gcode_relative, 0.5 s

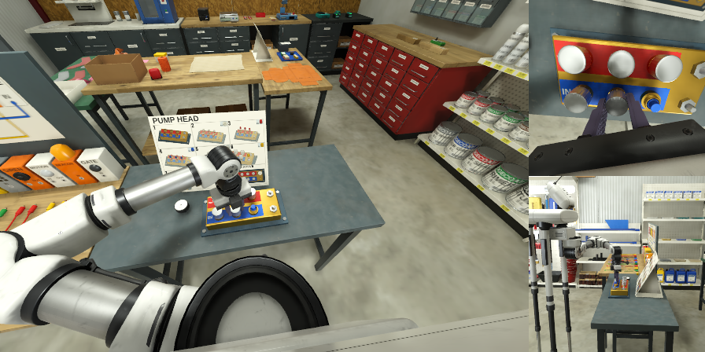R 555 50 80, 0 0 -100, 35 -94 0, 32. Base. Head -7 50. Camera 247 -9 605, 64 -8 -76, -12 -99 0

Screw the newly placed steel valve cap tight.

G91 G1 X0.0 Y0.0 Z0.0 A0.0 B0.0 C0.0 S46.4
